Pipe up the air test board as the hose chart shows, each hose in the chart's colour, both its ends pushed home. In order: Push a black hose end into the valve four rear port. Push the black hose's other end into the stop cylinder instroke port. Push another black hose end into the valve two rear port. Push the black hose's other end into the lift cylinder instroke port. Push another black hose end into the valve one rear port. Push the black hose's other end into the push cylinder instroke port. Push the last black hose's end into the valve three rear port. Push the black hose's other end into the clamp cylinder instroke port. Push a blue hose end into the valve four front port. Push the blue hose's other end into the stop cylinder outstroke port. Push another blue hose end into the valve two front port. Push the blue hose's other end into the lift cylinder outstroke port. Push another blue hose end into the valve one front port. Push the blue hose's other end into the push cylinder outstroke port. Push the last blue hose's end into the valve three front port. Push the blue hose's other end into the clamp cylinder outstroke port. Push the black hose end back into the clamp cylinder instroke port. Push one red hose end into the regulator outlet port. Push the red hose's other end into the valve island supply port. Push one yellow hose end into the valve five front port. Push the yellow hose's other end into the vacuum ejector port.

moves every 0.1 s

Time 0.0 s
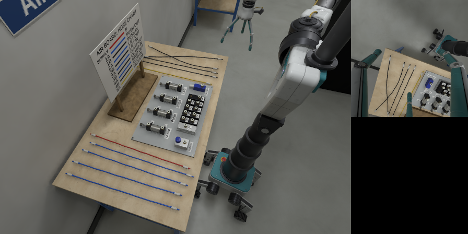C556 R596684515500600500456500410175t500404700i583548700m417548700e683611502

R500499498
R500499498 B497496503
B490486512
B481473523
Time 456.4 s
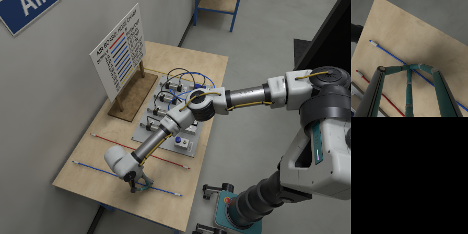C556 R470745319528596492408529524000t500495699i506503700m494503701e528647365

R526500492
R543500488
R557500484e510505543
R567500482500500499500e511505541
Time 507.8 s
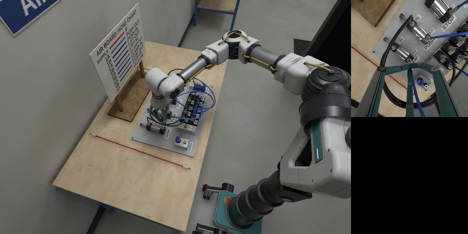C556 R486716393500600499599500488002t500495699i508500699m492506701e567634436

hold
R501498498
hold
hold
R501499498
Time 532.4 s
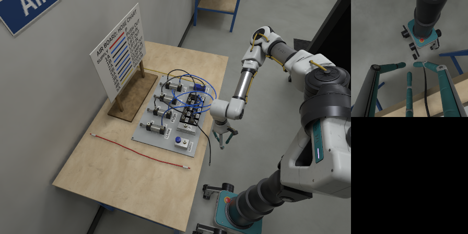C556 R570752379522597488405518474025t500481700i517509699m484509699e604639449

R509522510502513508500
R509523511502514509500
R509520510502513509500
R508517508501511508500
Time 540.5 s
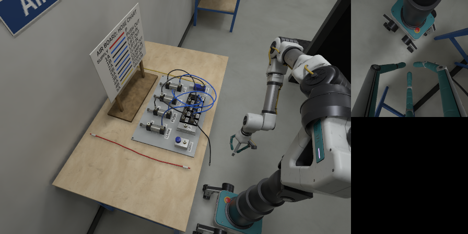C556 R591778379493599491400493505025t500481700i517509699m484509699e628648447

R490503478503500499500
R484507465506500501500
R483511460509500504500
R485515464510500507500
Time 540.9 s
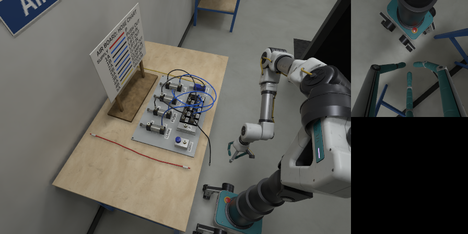C556 R586781369491600498400491504025t500481700i517509699m484509699e620659443

R489517473509500510500
R494514484507500509500
R498510492e497514491
hold
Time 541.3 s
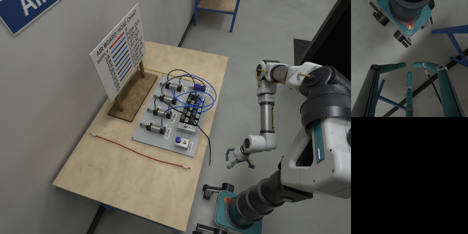C556 R583786364482598505402482503025t500481700i517509699m484509699e617671436

R500502499
hold
hold
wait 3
R504495506
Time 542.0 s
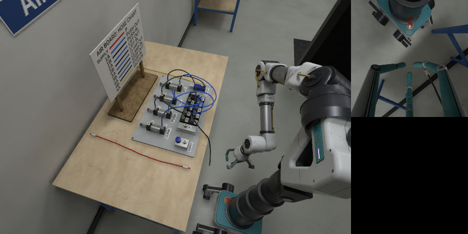C556 R583787364482598506402482503025t500481700i517509699m484509699e616672436

R508491514498500499500
R513486524496500496500
R515483531493500494500
R515482532491500492500
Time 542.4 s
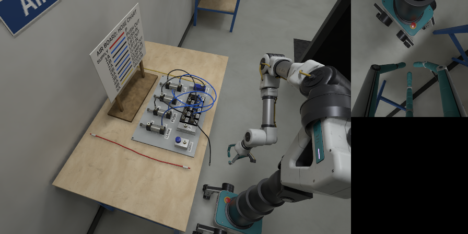C556 R587783371486599502401486504025t500481700i517509699m484509699e621663441

R513484529490500493500
R509488521492500495500
R506491512494500497500
R503495505
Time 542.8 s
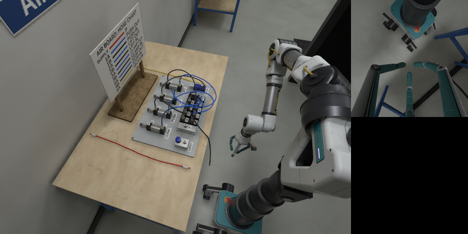C556 R591779378492599493400492505025t500481700i517509699m484509699e628650447

hold
hold
hold
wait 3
R492500495501500501500
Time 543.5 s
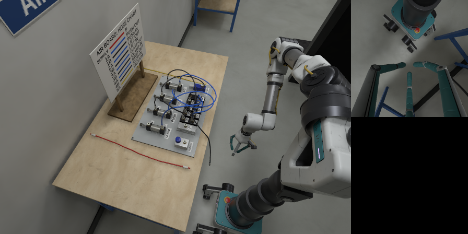C556 R591778379493599491400493505025t500481700i517509699m484509699e628649447

R482501491503500502500e485510497
R469502485505500503500
R459503481506500504500
R453505478507500505500
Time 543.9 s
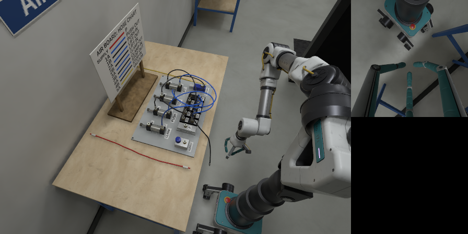C556 R580780374489599496401489504025t500481700i517509699m484509699e621655445

R450506477508500506500
R453509478507500506500e462531481
R459512481506500505500
R470514486504500503500
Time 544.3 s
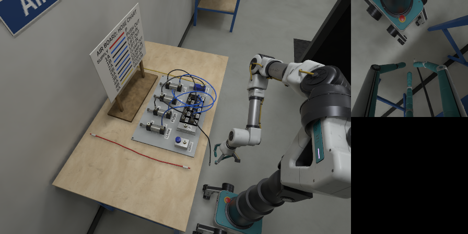C556 R564783368483599503401483503025t500481700i517509699m484509699e608666439

R480515491503500502500
R490512495
R496508497501500501500
hold
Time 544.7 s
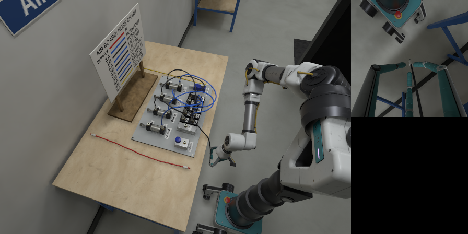C556 R560787367482598505402482503025t500481700i517509699m484509699e603670435

R500501499
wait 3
R501499499
hold
hold
R499503500
R496507501
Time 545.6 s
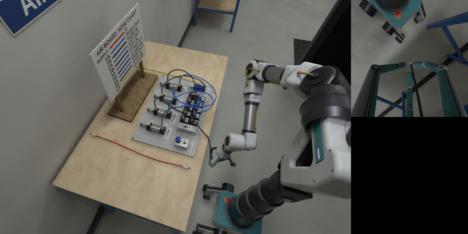C556 R560788367482598505402482503025t500481700i517509699m484509699e603671435

R493513501
R491516502
R490516502
R491514503t500503500i498499500m501499501
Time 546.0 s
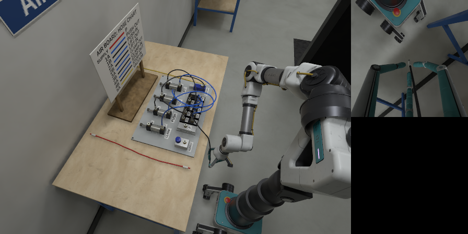C556 R557793368482598506402482503025t500481700i517509699m484509699e602673433

R494510501t500504500i496498500m503498501
R497506500t500502500i498499500m501500500
Rt500505498i494497498m506497498
Rt500501500i499500500m502499500
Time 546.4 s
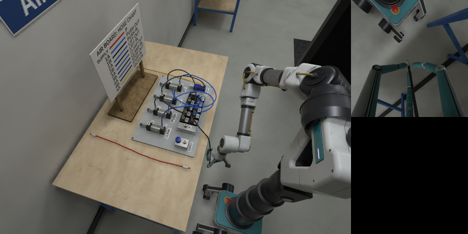C556 R556796368482598505402482503017t500485699i513507699m487508699e601674432

hold
Rt500503501i498499501m502499501
Rt500505500m504497500
Rt500505500i496498500m505497500
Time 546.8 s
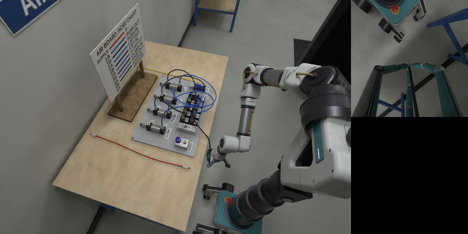C556 R556796368482598505402482503010t500489700i510506699m490506700e601674432

Rt500505500i496498500m505497500
Rt500505500i496498500m505497500
Rt500503499i497498499m504498498
Rt500506498i493496497m508495497
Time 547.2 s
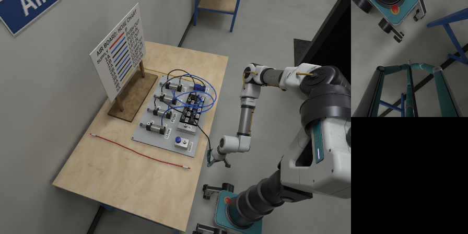C556 R556796368482598505402482503005t500492700i509505700m493504700e601674432

hold
hold
Ri493496498
hold
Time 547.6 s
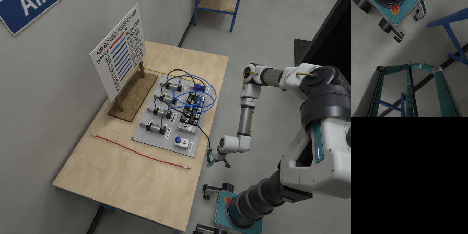C556 R556796368482598505402482503004t500493700i508505700m493504700e601674432

hold
R503486499500501500500t500508497i490494496m510494496e501491507
R507470498500502499500m511494496
R511450497499504495500t500509497
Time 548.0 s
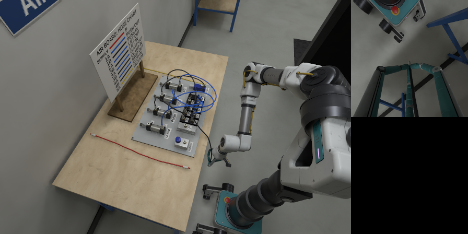C556 R556792368482598505402482504004t500493700i508505700m493504700e601672433

R514435496498505491500
R512424496497506482500e490461521
R509419495496508475500e476457518
R502417493497511471500e463458512
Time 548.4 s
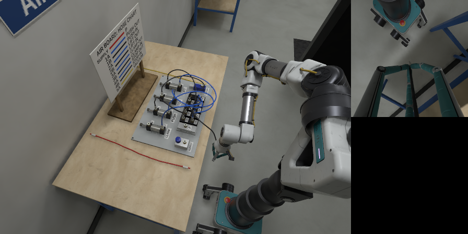C556 R561769367499600503401498512003t500493700i508505700m493504700e599661440

R496416491498514470500e459461507
R490416490500518474500e459464502
R484416489502521480500e462465500
R478418489505524486500e466465500
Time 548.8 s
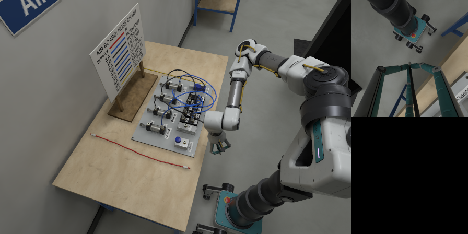C556 R561744365525597499407525527003t500493700i508505700m493504700e586648441

R472420490507527492500e470464499
R464423492509530498500
R458426494511533504500
R452431495511535509500
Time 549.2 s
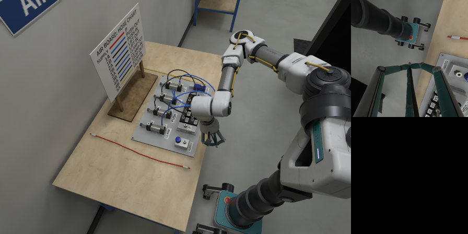C556 R549715362531595497425526561003t500493700i508505700m493504700e576636441

R448437497510537513500
R441447500509540517500
R435457503508543519500
R429468508507545516500e487482495
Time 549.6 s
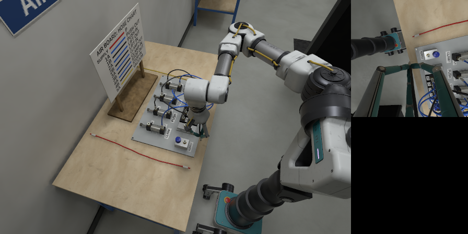C556 R528696363512599498459507591003t500493700i509505700m493504700e570627440

R425477511505545512500
R422486519503544507500
R422494525502543504500
R425500531501540502500
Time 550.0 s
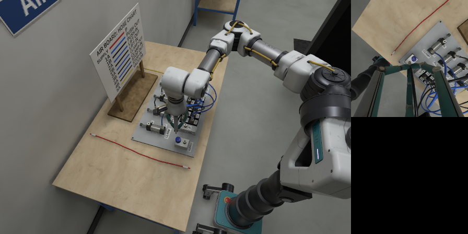C556 R501690369501600500510500600003t500493700i509505700m493504700e563624435

R430505536501538502500
R439510541501534502500e485502488
R449515545501530501500
R460519548501525501500
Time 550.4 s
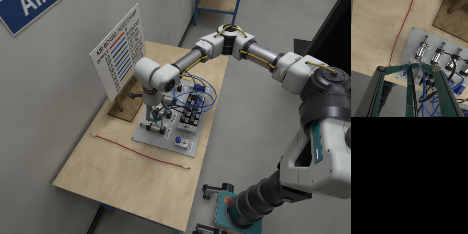C556 R479693382501600500550500587003t500493700i509505700m493504700e557624430

R468522548500521501500
R476525542501517501500
R483528533501513501500
R489531521501508501500
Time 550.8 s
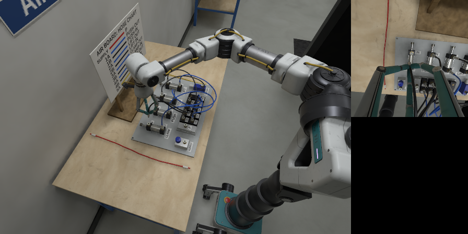C556 R469702397501600499568500573003t500493700i509505700m493504700e555628428

R494533512501505501500
R498531504
R500527501e501511498
R501519499500500501500
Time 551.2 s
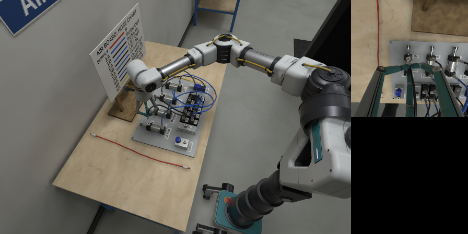C556 R467713401501600500571500570003t500493700i509505700m493504700e555633427

R501511499
hold
hold
hold
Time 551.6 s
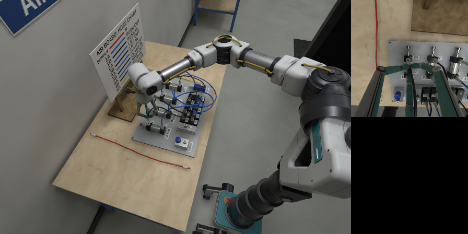C556 R467716401500600500571500570003t500493700i509505700m493504700e555634427

hold
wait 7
R499504497
R497509495
R498512495
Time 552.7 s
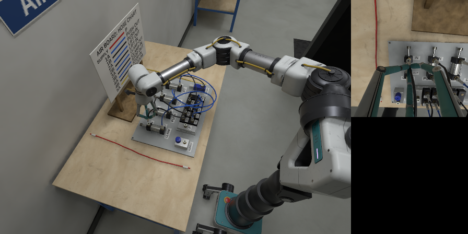C556 R467718400500600500571500570003t500493700i509505700m493504700e555635427

R500509495
R502507497
R503505498
R503505499
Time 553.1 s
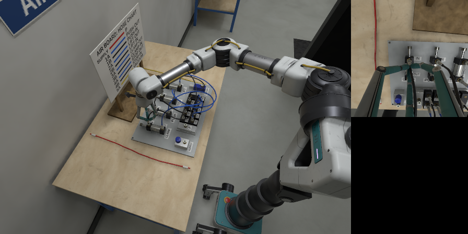C556 R467721399500600500571500570003t500493700i509505700m493504700e555636426

R502504499
R502503499
R501502498
R500502498
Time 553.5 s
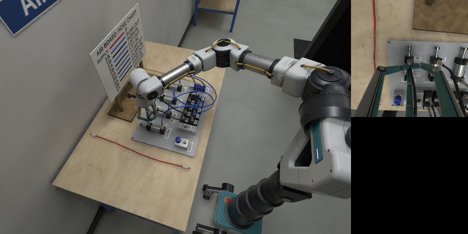C556 R467722399500600500571500570003t500493700i509505700m493504700e555637426

R497502498
R496502499
R495503499
R497504499
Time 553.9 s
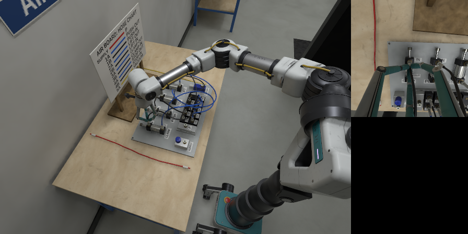C556 R466722399500600500571500570003t500493700i509505700m494504700e554637425

R499505498
R500505498
hold
hold
hold
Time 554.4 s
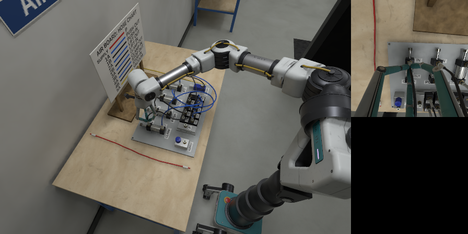C556 R465723399500600500571500570003t500493700i509505700m494504700e553638424

R500506499t500514494i481489492m518489491
R500509498t500523489i470483484m529483484
R500511498t500528487i465480481m535479480
R500514498i465480481
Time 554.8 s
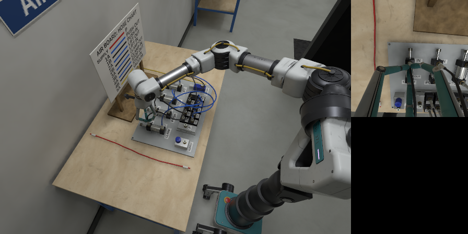C556 R465724399500600500571500570002t500494699i509504699m494503699e553638424

R500516499
R501518500
R501519500
hold
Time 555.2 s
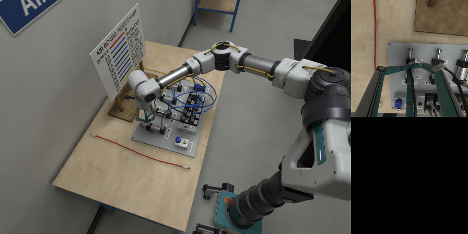C556 R465724399499600500571501570002t500494699i509504699m495503698e552639423

hold
R501520501
R501522501
R501523501
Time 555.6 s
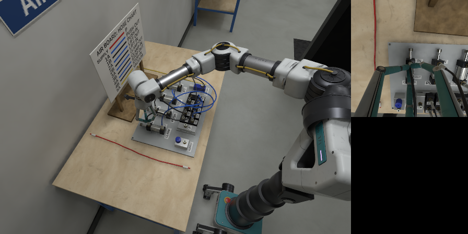C556 R465724399499600500571501570001t500495699i509504699m495503698e552639423

R501524501
hold
hold
R501510500t500523489i467483484m529483485e502500502
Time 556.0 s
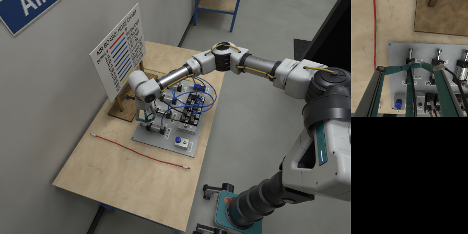C556 R465724399499600500571501570001t500495699i510504698m495503698e552639423

R501499500t500509495i483492493m514492494e502495504
R501494500t500492500i500502500m495503500
R501492499t500487501i507507501m488508502
R501492498t500486502i508507501m487509502
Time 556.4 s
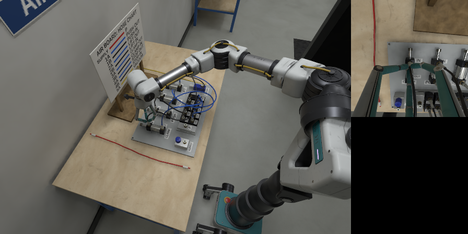C556 R465724399500600500571500570012t500487698i511506698m490506698e553637424

Rt500493501m490507501
Rt500499500i502501500
Rm498501500
hold
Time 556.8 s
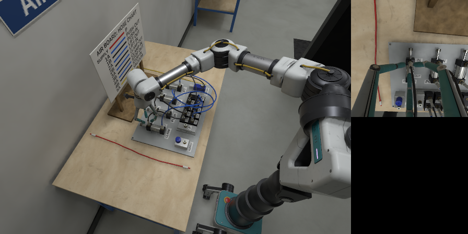C556 R465722399500600500571500570029t500480699i517510699m480511699e553637424

R501498499m501499500
hold
Rm502499500
Rm502499501
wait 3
R502501501m500500499
R503502502t500502500i498499500m504498499
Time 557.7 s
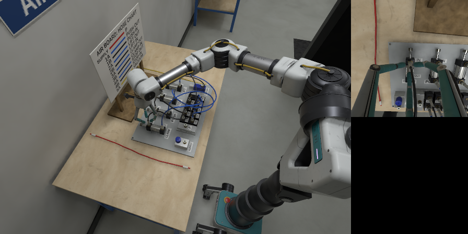C556 R465722399500600500571500570026t500481699i517510699m483509700e553637424

R503502503t500505500i496498500
R503501502
R502500501t500502500m503499500
Rt500503499i495497499m506497499
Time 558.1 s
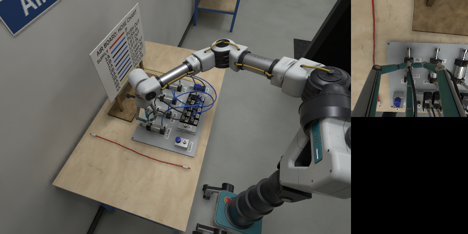C556 R466723400500600500571500570017t500485699i513508699m488507699e554637425

Rt500501500i499499500m501499500
Rt500504499i496497499m503498499
Rt500503501i498499501m503499501
Rt500503501i497499501
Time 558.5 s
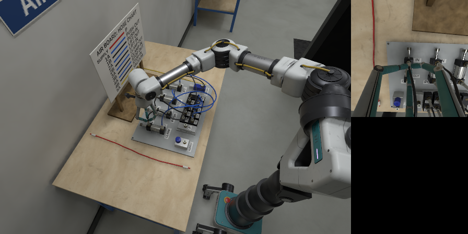C556 R466723400500600500571500570008t500489699i510506699m492505699e554637425

Rt500503501i497499501m503498501
Rt500505500i496497500m505497500
Rt500501500i496497500m501499500
Ri499499500
Rt500507497i494496497m508495496
hold
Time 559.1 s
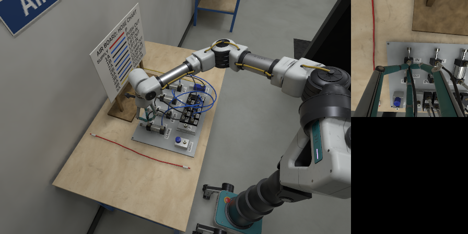C556 R466723400500600500571500570004t500491700i507504700m493504700e554637425

Rt500507498
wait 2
R500499498i494496498m508495497
R499500497t500507498
R499501497
R500503497i493496497
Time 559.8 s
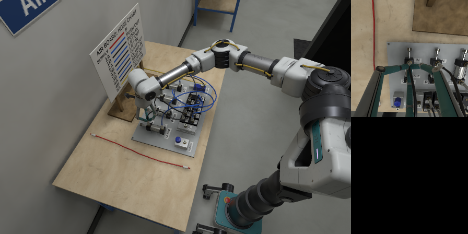C556 R466723400500600500571500570004t500492700i507504700m493505700e554637425

Rt500508498i492495497m509494497
Rt500508497m510493496
Rt500509497i491494496m511493496
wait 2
R501505498t500515494i483489492m519488491
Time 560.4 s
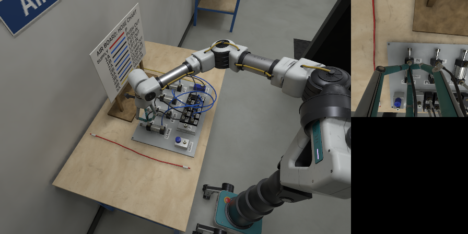C556 R465723400500600500571500570004t500492700i506505699m493505700e553638425

R501508497t500524489i472483485m530482484
R501511497t500529487i466479481m535479480
R501514498
R501516498t500528487i467479481
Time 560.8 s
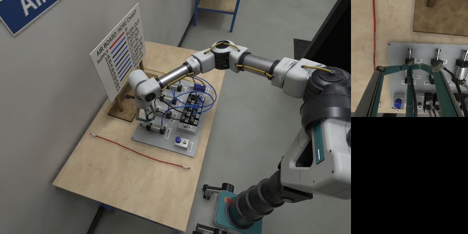C556 R465724399499600500571501570003t500493699i506505699m494505699e553638424

R501518499
R501515499m534478481
hold
hold
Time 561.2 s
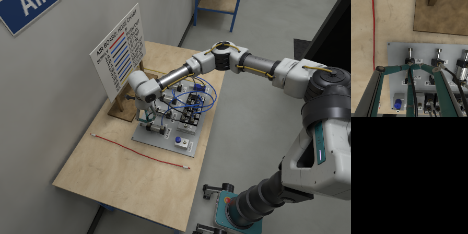C556 R465725399499600500571500570002t500493699i506506699m495506699e553639423

R501509500m533478482
R501504500t500519492i477484488m523483488
R501502500t500502497i495495496m505494496
R501500499t500491500i508502500m491502500
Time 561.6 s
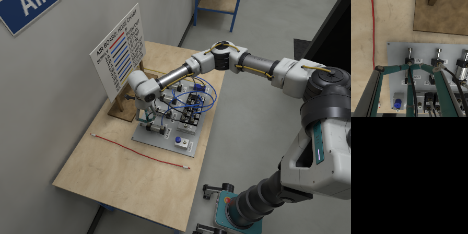C556 R465725400500600500571500570003t500491698i506505698m495505698e553639424

R501498499t500490501i510504501m489503501
R501494497t500493502i508503502
R499489495t500496501i505503501m492503502
R496483491i502501500m495503501
